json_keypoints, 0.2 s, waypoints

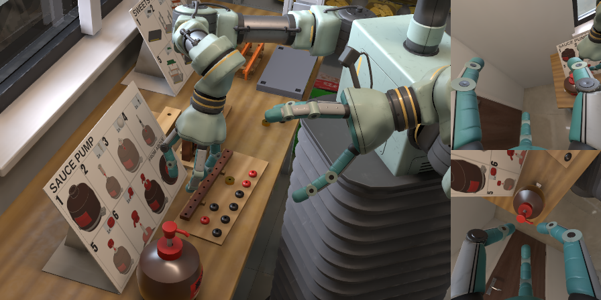R 494 36 311, 24 13 -96, -78 62 -10, 43, tips 0 -29 146, 26 15 146, -26 15 146. L 414 255 556, 90 -25 -37, -29 -95 -7, 142, tips 0 82 147, 71 -41 147, -71 -41 147. Base. Camera 727 861 1079, -27 -73 -63, -95 30 6
{"right": {"points": [465.5, 19.8, 426.2, 518.6, 16.2, 314.0, 469.4, 55.7, 307.4], "thumb": [0.0, -29.4, 146.1], "index": [26.0, 14.7, 146.5], "middle": [-25.8, 15.0, 146.3]}, "left": {"points": [306.4, 285.1, 600.3, 390.1, 177.8, 550.7, 437.6, 332.4, 561.5], "thumb": [0.0, 82.0, 146.6], "index": [71.1, -41.1, 146.5], "middle": [-71.1, -41.0, 146.5]}, "base": [0.0, 0.0, 0.000]}

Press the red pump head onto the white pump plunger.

{"done": true}
